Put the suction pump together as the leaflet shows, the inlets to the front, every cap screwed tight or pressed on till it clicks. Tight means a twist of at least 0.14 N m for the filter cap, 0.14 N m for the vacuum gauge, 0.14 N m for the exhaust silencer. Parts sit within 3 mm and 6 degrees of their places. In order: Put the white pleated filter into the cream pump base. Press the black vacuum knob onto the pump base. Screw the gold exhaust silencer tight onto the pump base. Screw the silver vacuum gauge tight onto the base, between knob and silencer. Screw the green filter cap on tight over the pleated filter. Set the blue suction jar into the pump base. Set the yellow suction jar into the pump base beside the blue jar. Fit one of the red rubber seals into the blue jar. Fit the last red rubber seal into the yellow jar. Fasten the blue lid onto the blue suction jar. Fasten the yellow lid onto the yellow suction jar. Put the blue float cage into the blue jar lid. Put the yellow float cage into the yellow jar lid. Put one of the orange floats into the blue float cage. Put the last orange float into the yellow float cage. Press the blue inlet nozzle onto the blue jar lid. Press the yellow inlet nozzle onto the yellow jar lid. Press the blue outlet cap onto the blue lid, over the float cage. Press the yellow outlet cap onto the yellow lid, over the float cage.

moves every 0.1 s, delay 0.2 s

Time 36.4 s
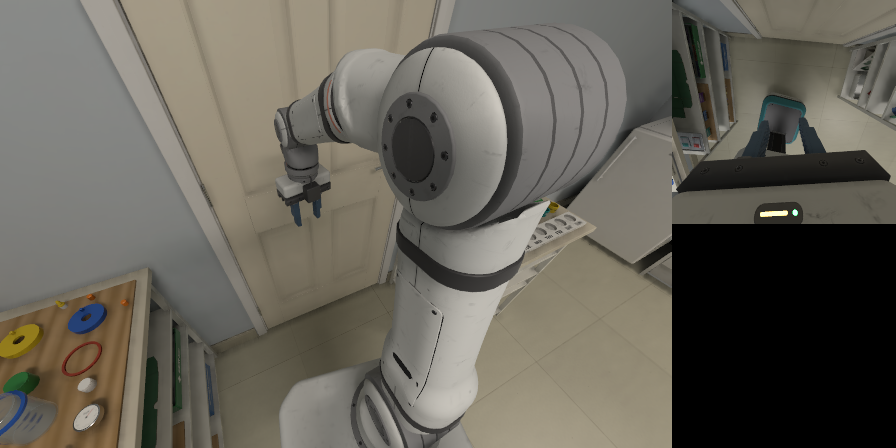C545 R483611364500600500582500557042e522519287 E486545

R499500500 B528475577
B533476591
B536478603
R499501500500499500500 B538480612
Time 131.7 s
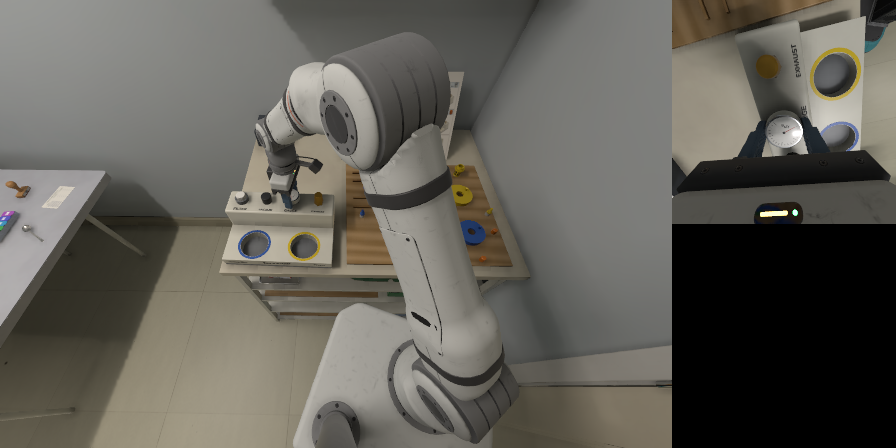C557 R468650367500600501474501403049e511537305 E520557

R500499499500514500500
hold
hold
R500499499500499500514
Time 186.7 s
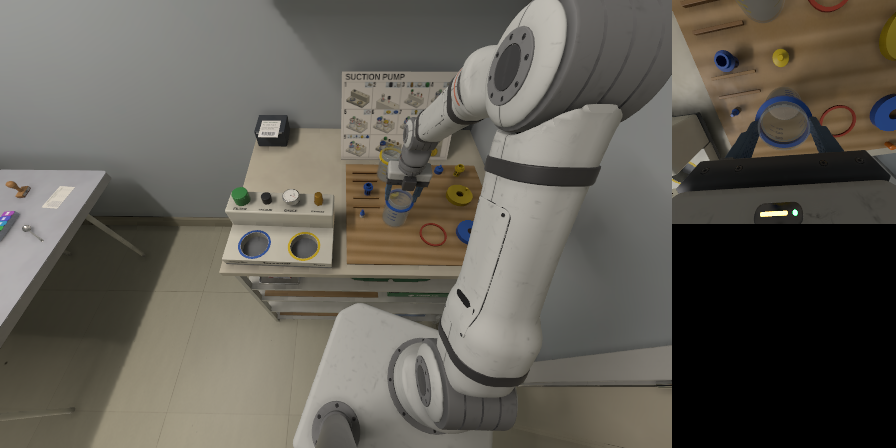C557 R549654371500600500600500491070e549529306 E520557

R500500500500500500490
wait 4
R500493500
R499485500
R495477498
R489471497
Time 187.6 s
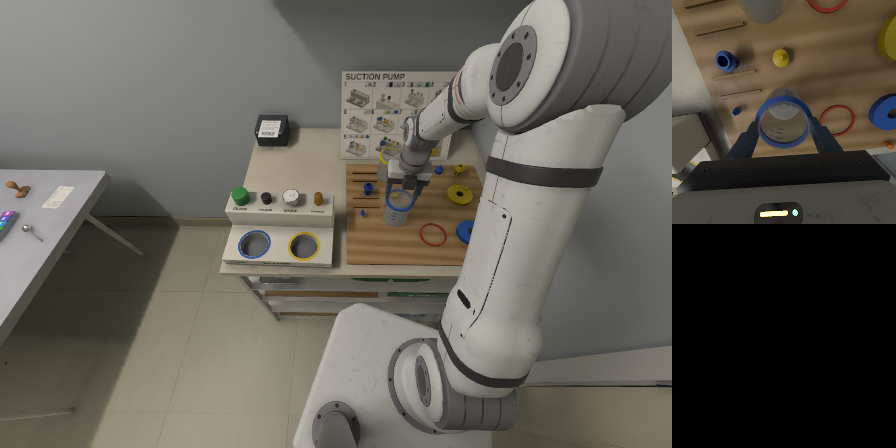C557 R549652371500600500600500491070e549529305 E520557

R479466495
R471464492
R466462490
R465462491
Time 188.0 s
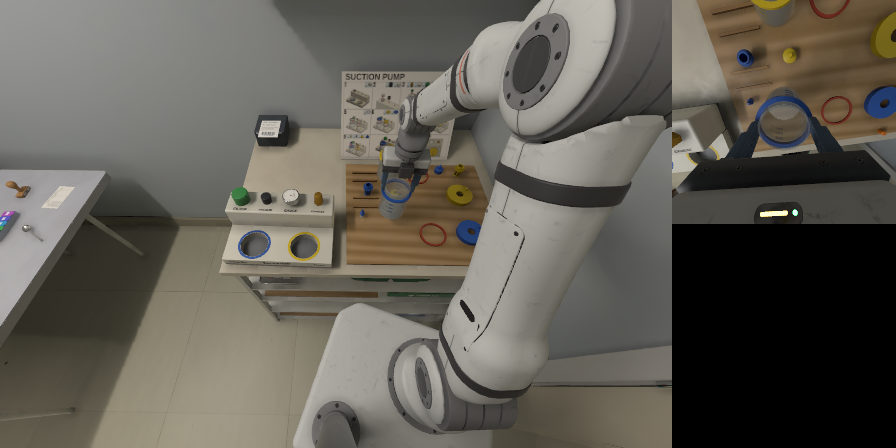C557 R542639369500600500600500491070e547525297 E520557

R463464491
R461467490
R458472489
R456476488
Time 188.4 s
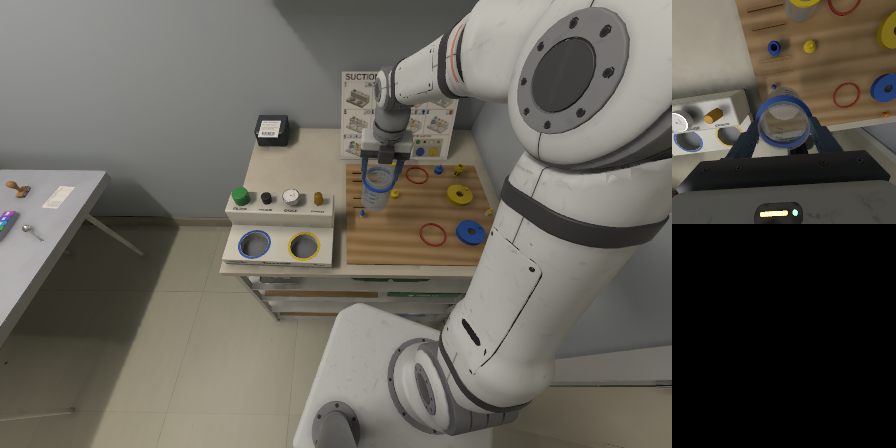C557 R527623365500600500600500491070e543520286 E520557

R453481487
R452484487500499500500
R451489487
R450492487
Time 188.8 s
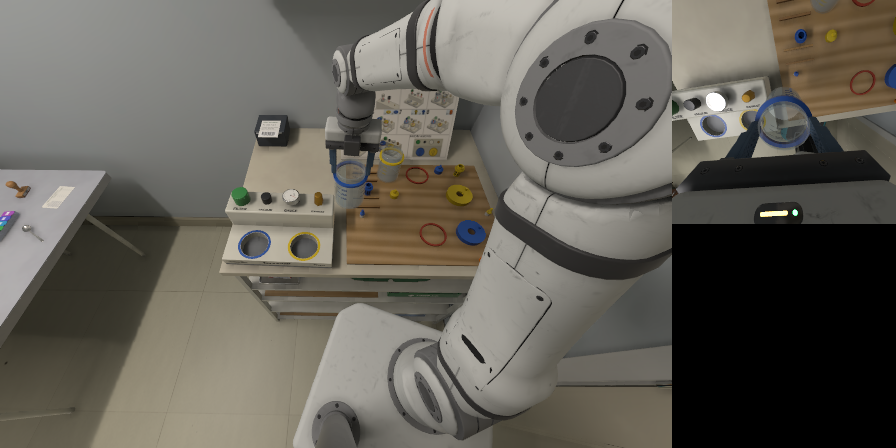C557 R507613359500600500600500491070e538518280 E520557

R449496487
R449499487
R450504487
R451508487
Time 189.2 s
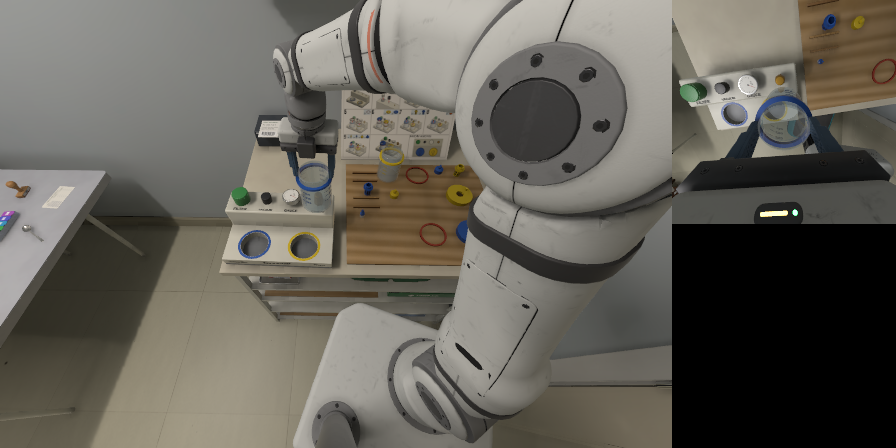C557 R482610352501600500600499492070e530520280 E520557

R451513487
R452518487
R456524488
R460529489
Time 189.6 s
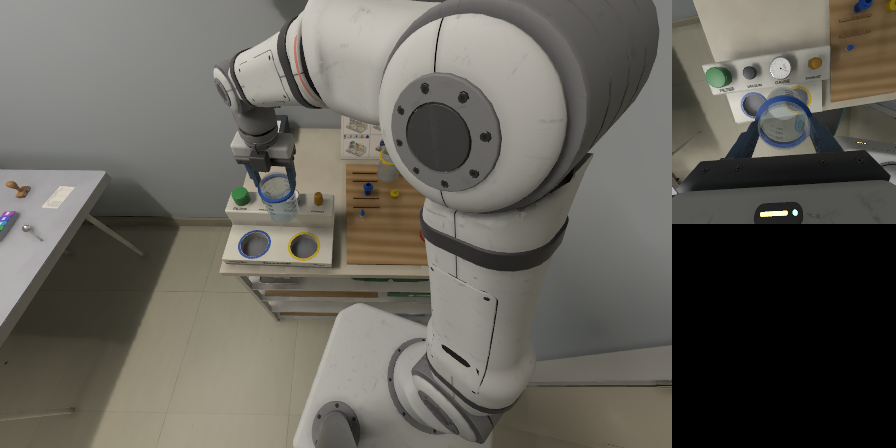C557 R463615347501600500600499492070e522522282 E520557

R465534491
R469536492
R477534494
R483529495
